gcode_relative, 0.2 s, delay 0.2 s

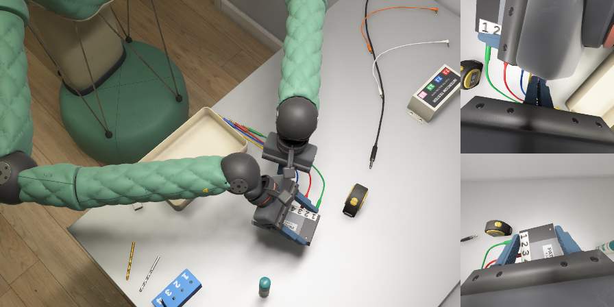R 1030 -263 110, 74 20 -64, 26 -97 0, 70. L 922 -197 102, 6 -19 -98, -95 -31 0, 4. Camera 1190 -680 1289, -30 34 -89, 78 63 -3

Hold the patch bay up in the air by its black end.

T1 G91 G1 X0.0 Y0.1 Z0.0 A0.0 B0.0 C0.0 S59.5
T2 G91 G1 X0.0 Y0.1 Z0.0 A0.0 B0.0 C0.0 S0.4
